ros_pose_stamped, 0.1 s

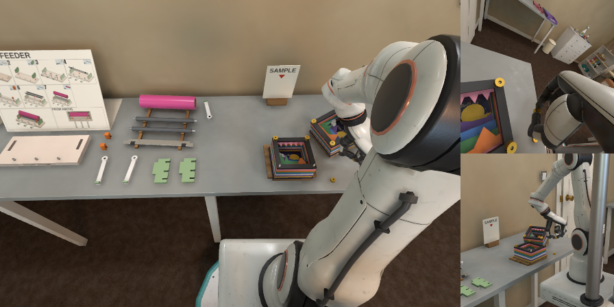R 423 -259 858, 0 -1 -100, -49 -87 1, 2, tips 25 50 153, 26 83 155, 9 64 90, -15 60 80, -31 60 72. Base. Head 0 54. Camera 14 156 1473, 58 0 -81, 0 -100 0
pose: {position: {x: 0.4230, y: -0.2593, z: 0.8578}, orientation: {x: 0.967, y: -0.253, z: 0.001, w: 0.003}}
gripper: {position: 0.0022}
thumb: {thumb_x: 0.0248, thumb_y: 0.0497, thumb_z: 0.1534}
index: {index_x: 0.0257, index_y: 0.0827, index_z: 0.1554}
middle: {middle_x: 0.0094, middle_y: 0.0637, middle_z: 0.0896}
ring: {ring_x: -0.0146, ring_y: 0.0604, ring_z: 0.0798}
little: {little_x: -0.0312, little_y: 0.0597, little_z: 0.0721}
base: {forward: 0.0000, left: 0.0000, turn_left: 0.000}
head: {pan: -0.001, tilt: 0.949}

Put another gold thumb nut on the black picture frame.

pose: {position: {x: 0.4314, y: -0.2368, z: 0.8641}, orientation: {x: 0.989, y: -0.150, z: 0.000, w: 0.001}}
gripper: {position: 0.0000}
thumb: {thumb_x: 0.0251, thumb_y: 0.0525, thumb_z: 0.1522}
index: {index_x: 0.0267, index_y: 0.0797, index_z: 0.1541}
middle: {middle_x: 0.0094, middle_y: 0.0631, middle_z: 0.0900}
ring: {ring_x: -0.0148, ring_y: 0.0600, ring_z: 0.0799}
little: {little_x: -0.0304, little_y: 0.0593, little_z: 0.0724}
